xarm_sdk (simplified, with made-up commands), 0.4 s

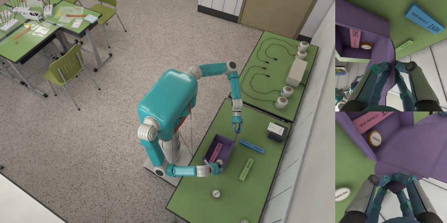R 492 -133 957, 38 62 -69, 83 11 55, 2, tips 0 -7 123, 10 0 124, 0 8 123, -11 0 124. L 478 189 955, 42 -58 -69, 35 81 -46, 11, tips 0 13 124, 8 0 124, 0 -11 123, -9 0 125. Base. Camera 523 -735 2501, -32 44 -84, 84 54 -4
right.set_servo_cartesian([491.9, -132.8, 957.0, 141.3, -28.0, 118.3])
right.set_gripper_position(12)
right.move_thumb(0.0, -6.9, 122.7)
right.move_index(9.9, 0.0, 123.5)
right.move_middle(0.0, 8.2, 123.3)
right.move_ring(-11.3, 0.0, 123.9)
left.set_servo_cartesian([478.0, 188.7, 955.3, -146.2, 33.4, 176.6])
left.set_gripper_position(72)
left.move_thumb(0.0, 13.1, 124.1)
left.move_index(7.6, 0.0, 124.3)
left.move_middle(0.0, -11.0, 123.0)
left.move_ring(-8.8, 0.0, 124.5)
base.move(0.0, 0.0, 0.0)

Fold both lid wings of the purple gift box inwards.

right.set_servo_cartesian([469.9, -116.2, 953.1, 143.1, -33.8, 97.6])
right.set_gripper_position(0)
right.move_thumb(0.0, 3.8, 115.5)
right.move_index(-10.9, 0.0, 109.7)
right.move_middle(0.0, -10.2, 110.6)
right.move_ring(10.1, 0.0, 110.2)
left.set_servo_cartesian([457.9, 170.0, 952.9, -140.4, 30.1, 200.0])
left.set_gripper_position(0)
left.move_thumb(0.0, -3.2, 114.2)
left.move_index(-11.3, 0.0, 110.0)
left.move_middle(0.0, 9.7, 110.7)
left.move_ring(15.3, 0.0, 108.9)
